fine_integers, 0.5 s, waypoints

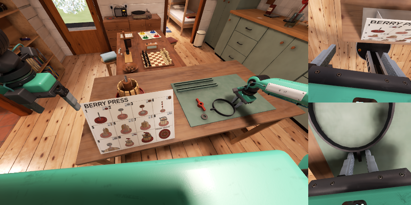R 529 -621 27, 0 0 -100, 99 14 0, 28. L 350 297 337, 0 0 -100, 1 -100 0, 110. Base. Camera 129 -7 617, 61 -5 -79, -8 -100 0
52922,-62126,2704,20569,23737,77,2768,34952,29715,33660,31380,221,-42,11000,0,0,0

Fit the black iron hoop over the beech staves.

52879,-61819,2479,20541,23710,-35,0,34955,29711,33660,31383,221,-31,11000,-18,-8,-5
